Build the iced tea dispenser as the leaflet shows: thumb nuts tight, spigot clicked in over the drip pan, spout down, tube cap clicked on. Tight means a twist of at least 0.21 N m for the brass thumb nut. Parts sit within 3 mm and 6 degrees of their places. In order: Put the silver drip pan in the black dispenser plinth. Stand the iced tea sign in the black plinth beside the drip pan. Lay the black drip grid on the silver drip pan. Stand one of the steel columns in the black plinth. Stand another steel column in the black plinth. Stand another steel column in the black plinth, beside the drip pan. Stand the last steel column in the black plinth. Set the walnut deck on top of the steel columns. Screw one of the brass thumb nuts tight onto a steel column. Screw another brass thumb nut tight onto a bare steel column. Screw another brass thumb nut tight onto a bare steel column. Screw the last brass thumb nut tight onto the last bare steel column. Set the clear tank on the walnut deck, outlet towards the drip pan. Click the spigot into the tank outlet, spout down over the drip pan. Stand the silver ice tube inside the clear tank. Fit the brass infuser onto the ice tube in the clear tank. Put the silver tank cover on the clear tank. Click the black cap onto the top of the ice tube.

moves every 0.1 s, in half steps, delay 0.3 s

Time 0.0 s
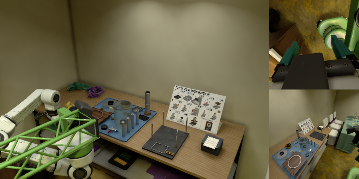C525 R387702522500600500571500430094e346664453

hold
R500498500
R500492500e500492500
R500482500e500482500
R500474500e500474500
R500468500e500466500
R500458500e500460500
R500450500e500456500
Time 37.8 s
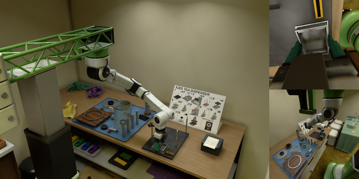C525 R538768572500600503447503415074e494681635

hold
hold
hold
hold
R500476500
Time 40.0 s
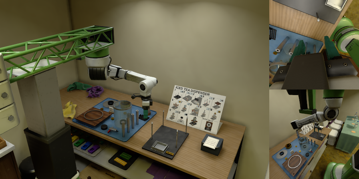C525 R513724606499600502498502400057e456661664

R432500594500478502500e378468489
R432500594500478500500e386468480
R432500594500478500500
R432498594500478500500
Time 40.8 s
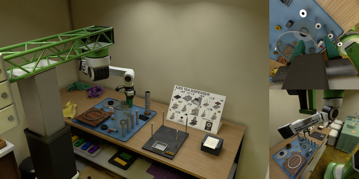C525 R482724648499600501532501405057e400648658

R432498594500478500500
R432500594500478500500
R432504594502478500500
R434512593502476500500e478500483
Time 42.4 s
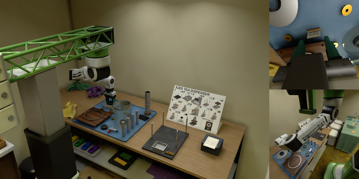C525 R443755700500600499582500443057e390663647

hold
R500512502502498500500
R500526502
R502538502e516516502
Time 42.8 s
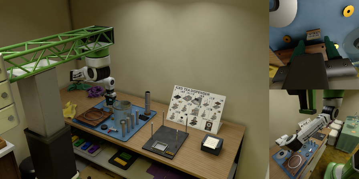C525 R443756700500600499583500444057e391663647

R502542502e518518502
R500536500
R500526500
R500512500
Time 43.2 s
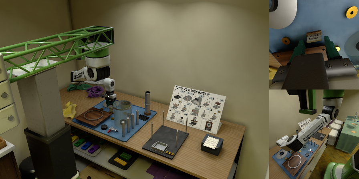C525 R443761701500600500583500445057e393666647

R500504500
hold
R500498498500500500460
R500498500500500500460
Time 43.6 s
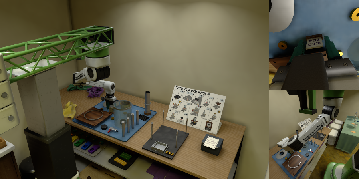C525 R443767701500600500583500445057e395669647

R500498500500500500460
hold
R500500500500500500460
R500500500500500500460
R500500500500500500490
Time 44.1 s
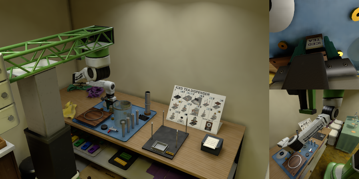C525 R443767701500600500583500445050e395669646

R500500500500500500490
R500500500500500500490
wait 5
R500480500
R500458500
R500426500
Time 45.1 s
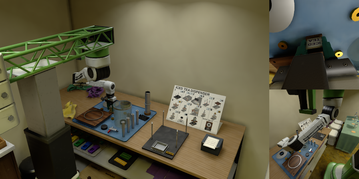C525 R443767701500600500583500445043e395669647

R500404498e469444506
R500388498e467432508
R503386494e471432507
R508388485e472438501
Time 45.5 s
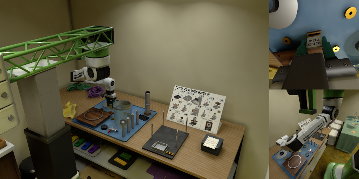C525 R443756701500600501583500445043e392665647

R514392471e474442497
R522406450498498500500e475450493
R533422431e481458494
R540446416e487474494
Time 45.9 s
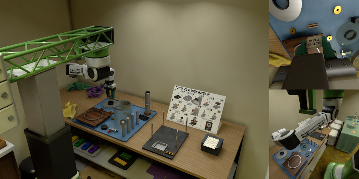C525 R444732699500600501583501445043e385651647

R546466405e491498493
R549484397e498514496
R551494397
R549498397
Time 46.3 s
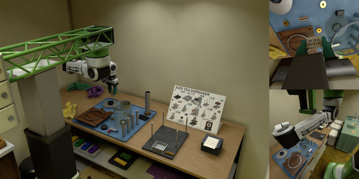C525 R452718684500600500584500445043e381642646

R549500395
R549500395
R549500397e541522525
R551502397e550522532
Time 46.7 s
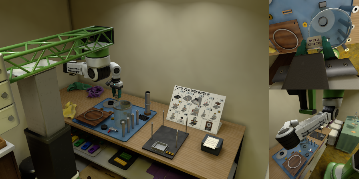C525 R462716663500600500584500446043e381645646

R551502397e564532534
R553504400
R556508402
R560514405
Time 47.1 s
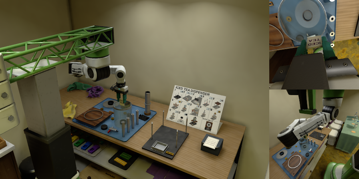C525 R473717642500600500584500446043e389650651

R564520407
R565524409
R569528414e631562500
R572534420e628558489
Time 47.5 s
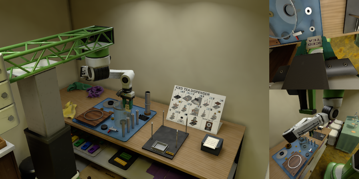C525 R485719622500600500584500446043e408660658

R576538423e622556477
R576540425e615554466
R575540427e608548459
R577542429e600544454
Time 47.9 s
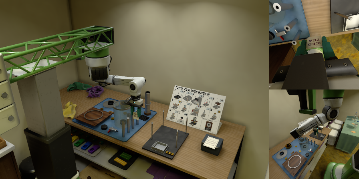C525 R500726604500600500584500446043e434673659

R577542429e593540447
R577544431e587534444
R577544431500498498500e584530442
R579542431e580524437
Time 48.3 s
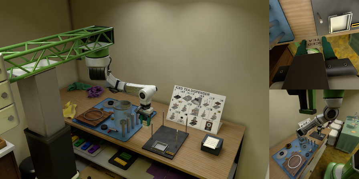C525 R516734589499600500584501446043e458684651

R579542429e576520435
R579544429e575514433
R577544431e571510432
R572542436e562506435
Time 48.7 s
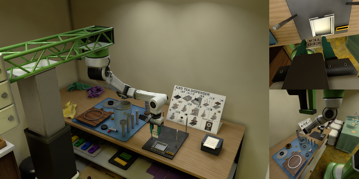C525 R532744575499600500584501446043e476690639

R563540445498500498500e552502440
R545532463
R526524481
R515514494
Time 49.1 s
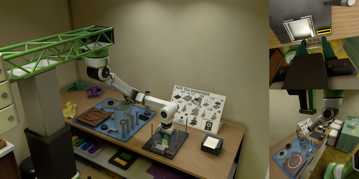C525 R547753561499600501584501446043e491693624

R508506497
R506502499
hold
hold
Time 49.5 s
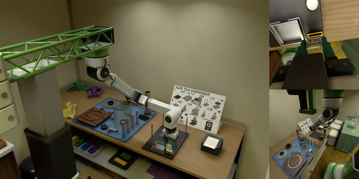C525 R552758556500600500584500446043e496693618

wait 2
R500504498
R500510498
R500518500
R500522502
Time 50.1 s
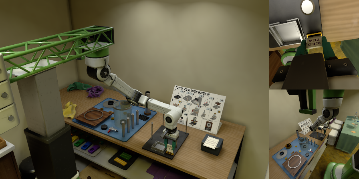C525 R553758556500600500584500446043e496693617

R498520500
R498516500
hold
R500504500
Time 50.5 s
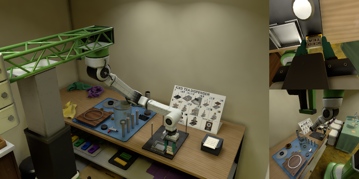C525 R553762556500600500584500446043e496695616

hold
hold
R500500500500500500514
hold
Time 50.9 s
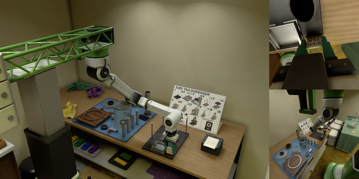C525 R552763556500600500584500446043e495695616

hold
hold
hold
hold
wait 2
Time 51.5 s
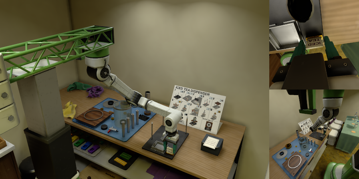C525 R553764556500600500584500446057e495695616

R500478500
R500452500500504500460e512482514
R500422500500522502500e525466523
R500402500500542502500e533454526
R500390498498558502500e539444527
R498388502498566504500e539438527
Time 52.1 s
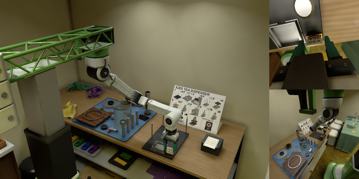C525 R553759556500600500584500446057e496693617

R494400517497574506500e532436534
R489418537497580506500e517440544
R480460568500580504500e487454561
R473498591500578504500e461470570
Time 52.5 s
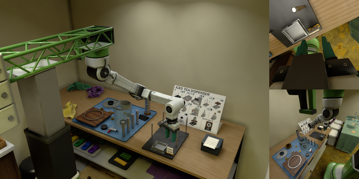C525 R552738556498600499558500418038e503683623

R469524603500572504500e447478572
R471530605502570504500
R471532605502568504500
R471532605502568504500
